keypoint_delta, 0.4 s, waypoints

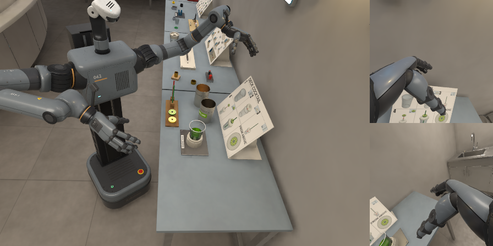R -125 613 533, 74 58 35, 43 0 -90, 96, tips 17 -13 122, 29 104 124, 6 107 125, -18 107 121. L 346 486 989, 20 59 -79, -97 0 -25, 96, tips 17 13 122, 29 -106 123, 6 -107 125, -18 -107 121. Base. Camera 960, 8 71 70, 99 -12 0

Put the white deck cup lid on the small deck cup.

R500500500499500500499500500t500500500i500502500m500500500r500500500 L500500500 B500500628
